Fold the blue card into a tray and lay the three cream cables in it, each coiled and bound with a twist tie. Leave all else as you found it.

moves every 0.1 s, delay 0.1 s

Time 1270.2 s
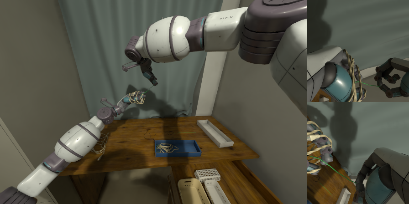C522 R505538414559581500492506600000t523551633i529564635m509556579e565484316 L481557411596470500500500400019t521461653i530421655m506422654e379615291 E500523

Lt502520502
hold
R500500499 Lm500491501
R499500495504504499500
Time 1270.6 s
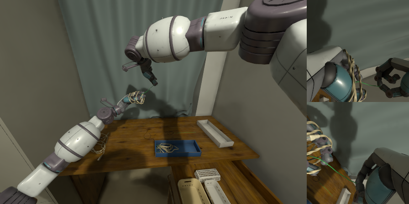C522 R505538414559581500492506600000t523551633i529564635m509556579e565484316 L481557411596470500500500400021t521463653i530421655m506421655e379615291 E500523

R498500489507509499500 Lt502519501
R497500486508510499500
R497500486508510498500e490490494
R495500489507509497500 Lm499490502
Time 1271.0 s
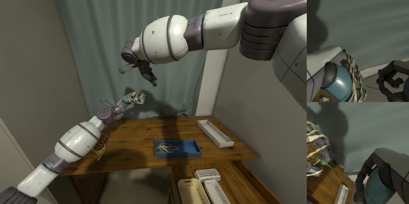C522 R504538410559580501504496600000t523551633i529564635m509556579e563482315 L481557411596470500500500400021t521463653i530421655m506422654e379615291 E500523

R493501493506507496500
R491503498503504495500 Lt502520502m499489502
R488503501501501495500
R487504503500500495500 Li500495500
